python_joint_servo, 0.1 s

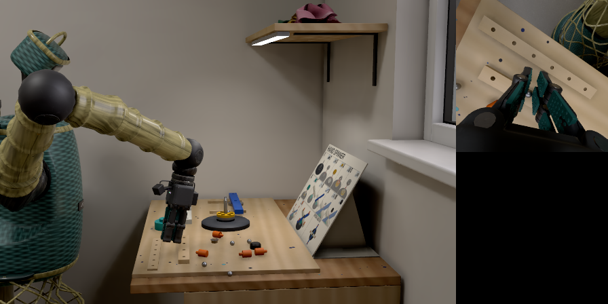R joints 143 51 38 128 -61 -78 36, 521 -267 65, -20 -8 -98, -35 94 -1, 13. Torso joints 456. Camera 696 -1840 519, -1 99 -14, 100 1 -1
arm.servo_j([2.498, 0.883, 0.659, 2.234, -1.063, -1.355, 0.621])
arm.gripper.move(0.013)
torso.move(0.456)

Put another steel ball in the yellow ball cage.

arm.servo_j([2.452, 0.790, 0.726, 2.209, -1.035, -1.282, 0.674])
arm.gripper.move(0.010)
